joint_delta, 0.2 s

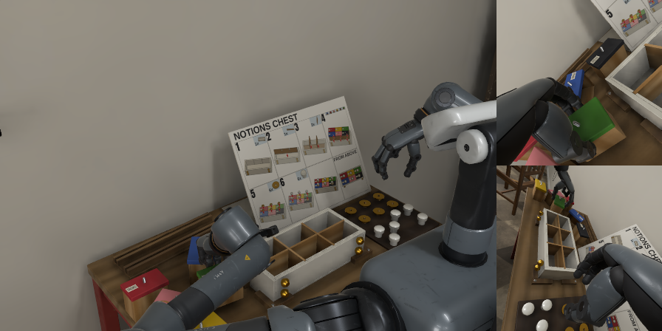R joints 12 82 9 110 112 -81 -35, 496 -351 209, 0 2 -100, 48 88 2, 43, tips 17 17 124, 26 77 125, 6 77 124, -13 40 67. L joints 44 70 -55 134 39 -74 72, 523 148 97, 0 0 -100, -100 7 0, 52, tips 17 -11 124, 27 -80 125, 6 -80 125, -13 -42 59. Torso joints 585. Base. Camera -333 623 936, 73 -47 -50, -54 -84 0

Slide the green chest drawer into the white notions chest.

R500500500500500500500501t500499500i500500500m500500500r500500499 L539517540517574467488485t501493500i500503500m500503500r500500500 B500500500
